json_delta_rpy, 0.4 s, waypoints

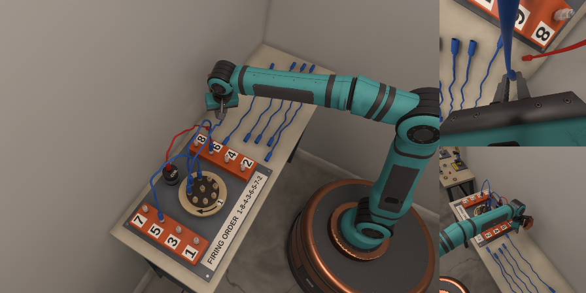R 729 -190 110, 5 -14 -99, 94 35 0, 16. Camera 625 523 1014, 8 -53 -84, -98 -17 2

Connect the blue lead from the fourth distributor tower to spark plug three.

{"arm": {"position": {"x": 11.6, "y": 72.8, "z": 141.3}, "rotation": {"roll": -2.0, "pitch": -0.9, "yaw": 17.4}, "grip": 0.00}}
